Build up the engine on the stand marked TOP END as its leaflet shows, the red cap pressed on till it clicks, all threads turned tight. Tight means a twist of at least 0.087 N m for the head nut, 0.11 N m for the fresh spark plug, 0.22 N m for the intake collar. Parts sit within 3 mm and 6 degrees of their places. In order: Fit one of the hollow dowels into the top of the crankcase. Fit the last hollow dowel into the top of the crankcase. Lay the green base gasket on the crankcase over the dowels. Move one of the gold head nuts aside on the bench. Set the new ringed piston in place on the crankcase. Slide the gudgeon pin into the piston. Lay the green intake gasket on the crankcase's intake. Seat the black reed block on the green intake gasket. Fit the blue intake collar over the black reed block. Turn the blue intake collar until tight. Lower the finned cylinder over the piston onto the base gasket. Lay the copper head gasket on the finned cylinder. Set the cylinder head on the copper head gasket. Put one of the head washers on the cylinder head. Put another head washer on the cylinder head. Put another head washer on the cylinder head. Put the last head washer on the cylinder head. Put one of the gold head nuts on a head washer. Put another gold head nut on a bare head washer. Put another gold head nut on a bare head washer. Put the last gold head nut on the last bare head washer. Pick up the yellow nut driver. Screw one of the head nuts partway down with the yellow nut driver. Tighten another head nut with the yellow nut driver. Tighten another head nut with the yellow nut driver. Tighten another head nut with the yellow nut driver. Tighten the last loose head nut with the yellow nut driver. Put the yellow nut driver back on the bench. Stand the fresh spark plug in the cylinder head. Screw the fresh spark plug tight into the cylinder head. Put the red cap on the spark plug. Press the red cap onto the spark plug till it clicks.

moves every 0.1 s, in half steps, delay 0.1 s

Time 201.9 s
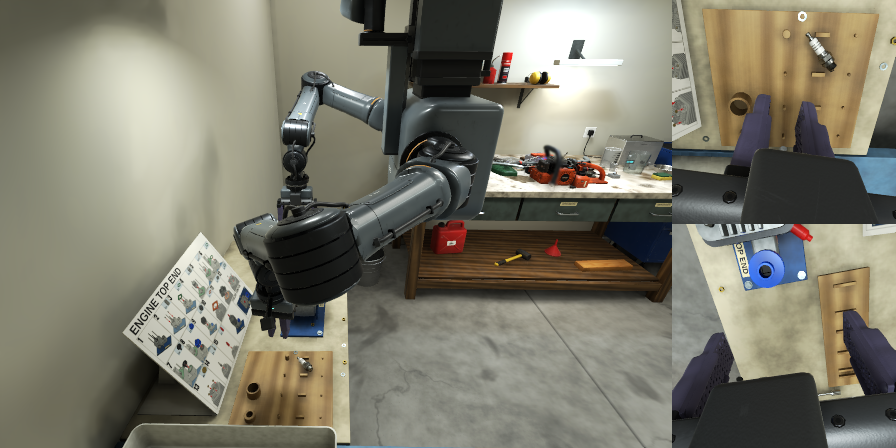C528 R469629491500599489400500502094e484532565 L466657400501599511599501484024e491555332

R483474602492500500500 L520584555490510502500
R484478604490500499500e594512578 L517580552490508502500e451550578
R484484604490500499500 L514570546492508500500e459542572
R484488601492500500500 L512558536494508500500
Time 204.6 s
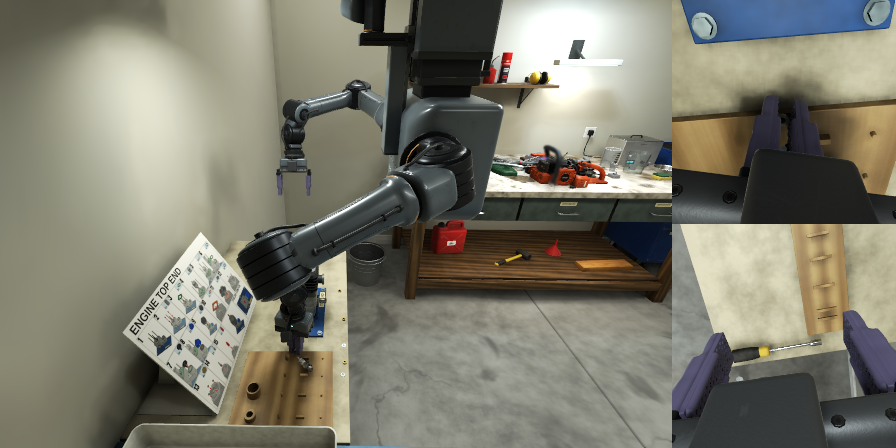C528 R461622538500597474400500502094e522541596 L471692419500600500596500472011e475578359

L501502499500500500497
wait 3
L500488500
L500470503500502500500
L499448510500510500500e490464499
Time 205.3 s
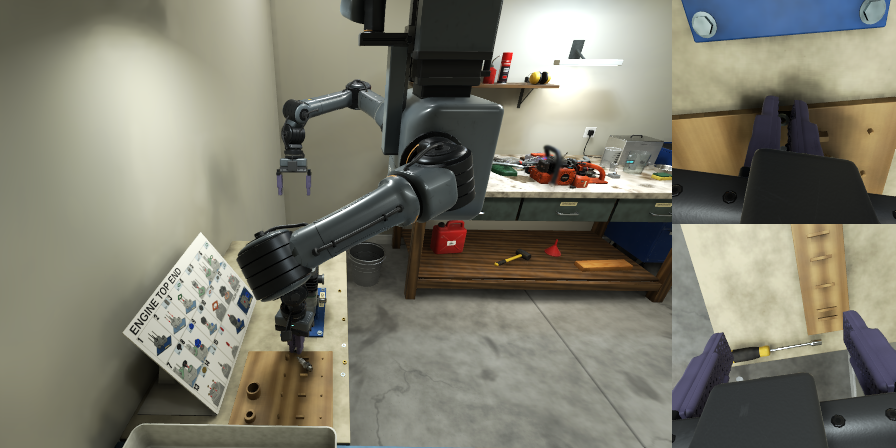C528 R461622538500597474400500502094e522541596 L472690419500600500596500472011e475578359

L499432518500520500500e485454507
L496414527500528500500e482444510
L498400531500532500500e483440512
L497394533500534500500e485432513
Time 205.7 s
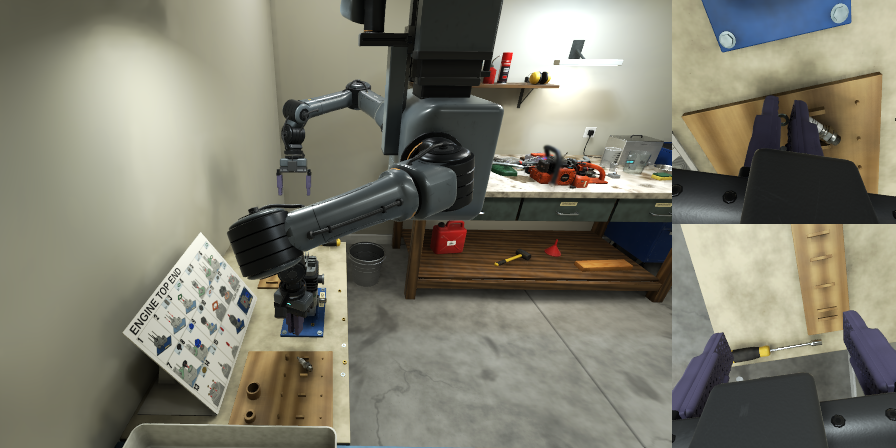C528 R461622538500597474400500502094e522541596 L471674423500600500590501457011e472568360

L497394533499536499500e485428522
Re500498500 L497396533499536499500e489430523
L495396537500536500500e492432523
L495406548500536500500e491422541
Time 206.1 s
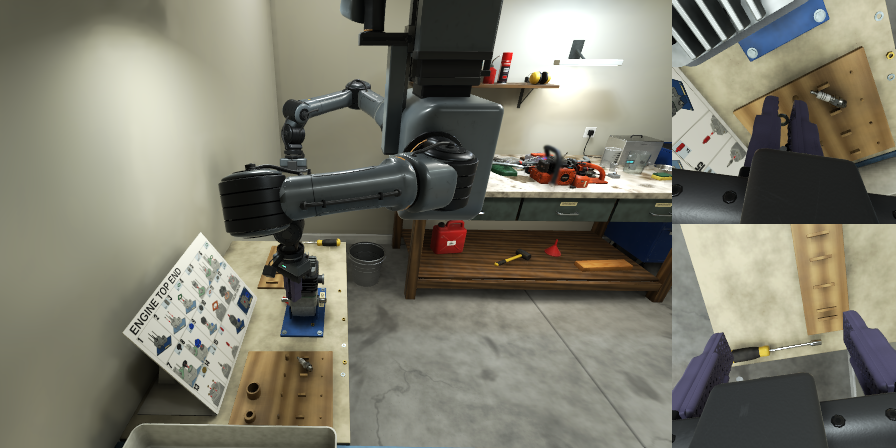C528 R461622538500597474400500502094e522541596 L471650431500600500575500434011e469553364

L496422562500538497500e490420562
L496454571500534497500e489450572
L493482574500526500500
L494498558500518500500
